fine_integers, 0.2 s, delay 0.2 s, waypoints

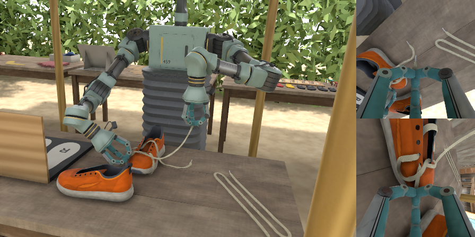R 565 -65 38, -18 73 -66, 74 54 40, 0, tips 0 -6 134, 7 5 133, -6 4 135. L 465 163 172, 0 0 -100, 9 100 0, 0, tips 0 6 134, 6 -4 134, -6 -4 134. Base. Camera 1478 313 535, -93 -19 -32, -22 97 5
56473,-6496,3793,-9348,-23145,-9170,0,0,-603,13390,694,481,13348,-590,388,13509,46521,16291,17152,-1428,-31343,-65,0,0,582,13433,635,-448,13382,-554,-447,13408,0,0,0

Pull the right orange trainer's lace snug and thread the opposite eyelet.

57526,-6717,4282,-9699,-24030,-8867,0,0,-3,12993,-5,-19,12851,308,-210,12811,46492,16277,17091,-1440,-31304,-45,0,0,-26,12940,-145,87,12810,133,84,12821,19,-6,-3
